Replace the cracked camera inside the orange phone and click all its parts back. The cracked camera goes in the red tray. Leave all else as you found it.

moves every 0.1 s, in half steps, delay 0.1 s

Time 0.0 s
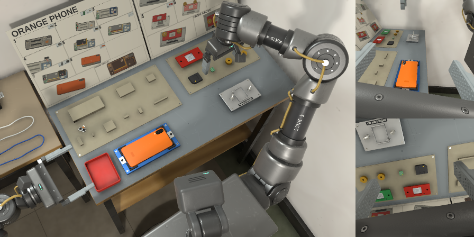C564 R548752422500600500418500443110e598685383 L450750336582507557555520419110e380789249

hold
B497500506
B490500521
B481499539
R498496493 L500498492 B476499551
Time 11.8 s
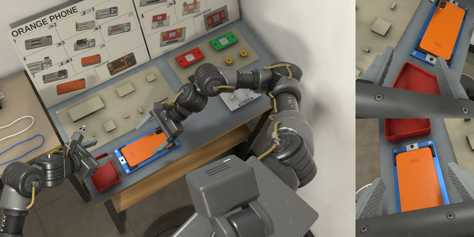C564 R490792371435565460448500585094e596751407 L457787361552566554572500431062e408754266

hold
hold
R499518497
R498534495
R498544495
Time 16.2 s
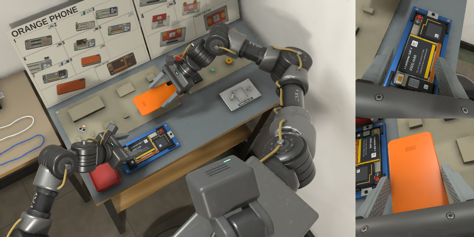C564 R499788416435564460448500585076e597737412 L486794371560567544560500420062e423758286

R508498545 L590520528500514500500
L571516522500510500500
L541508512
L514502504
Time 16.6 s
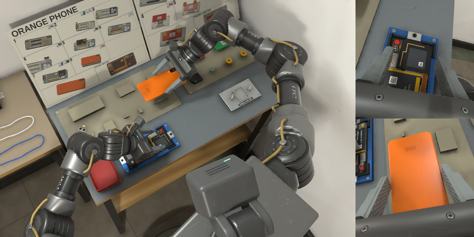C564 R501788424435564460448500585076e594735414 L503798377563567538552499415062e434759295

hold
R500500500
hold
hold
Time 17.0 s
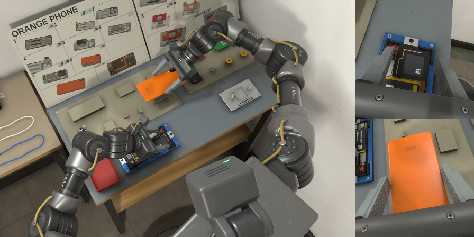C564 R500788424435565460448500585076e594735414 L503798377563567539552500415062e434759295

hold
R500502500
hold
hold
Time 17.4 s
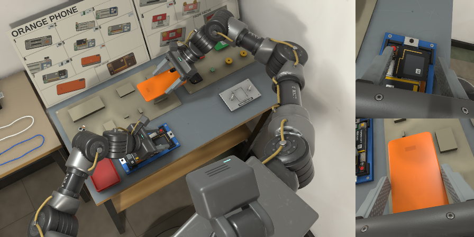C564 R501788424435565460448500585076e594735414 L503798377563567539552500415062e434759295

hold
L503510499
L503520499
L502522501
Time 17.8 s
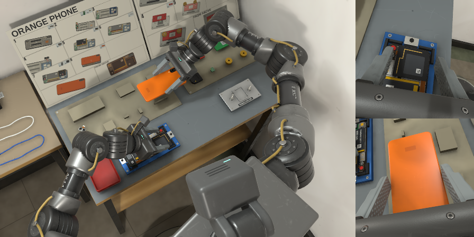C564 R501788424435565460448500585076e594735414 L504800377563567539552499415062e434760295

L500518500502500501500
L500514500
L498510499
L500506500
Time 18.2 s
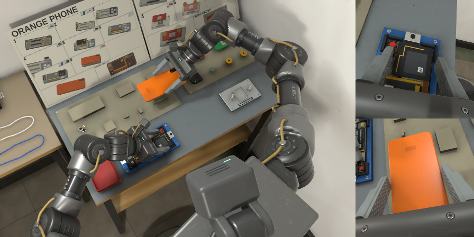C564 R501788424435565460448500585076e594735414 L503803377563567539552500415062e435761294

hold
L501502498
L501502498500500500460
L498502499500500500460
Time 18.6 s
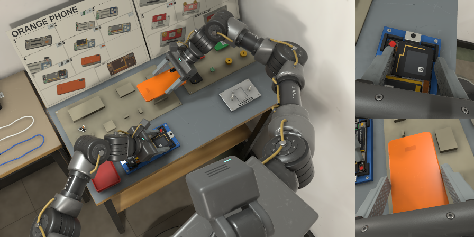C564 R501788424435565460448500585076e594735414 L504803377563567539552501415058e435761294

L498502499498500499460
L498502499498500499490
L498502499500500500490
L498502499500500500490
